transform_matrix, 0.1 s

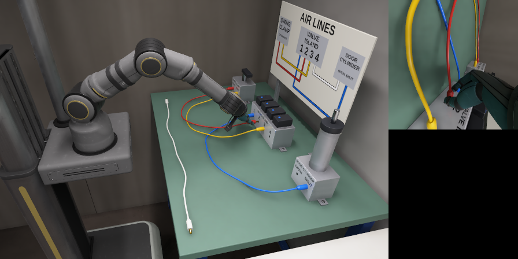R 656 48 44, 74 -9 -66, -4 98 -18, 2, tips 13 30 105, 13 53 106, 6 38 53. Base. Camera 237 -800 655, 17 80 -58, 98 -21 0
matrix: -0.667 -0.039 0.744 0.656 -0.156 0.984 -0.089 0.048 -0.728 -0.175 -0.663 0.044; gripper: 0.002; thumb: 0.013 0.030 0.105; index: 0.013 0.053 0.106; middle: 0.006 0.038 0.053
base: 0.000 0.000 0.000

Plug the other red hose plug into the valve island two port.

matrix: -0.666 -0.038 0.745 0.663 -0.156 0.984 -0.089 0.046 -0.729 -0.175 -0.662 0.043; gripper: 0.000; thumb: 0.014 0.039 0.102; index: 0.015 0.043 0.103
